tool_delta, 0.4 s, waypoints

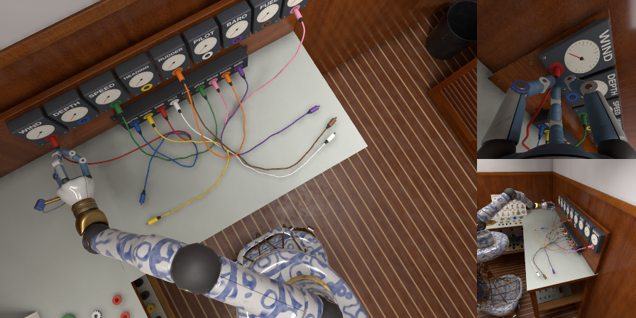R -474 943 183, -49 8 87, 71 -53 45, 2, tips 0 -10 145, 6 4 144, -9 3 145. Base. Camera 2018, 0 98 18, 100 0 0

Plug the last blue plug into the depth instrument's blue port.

R499501499500500500519t500492501i510505502m494506501 B500500500
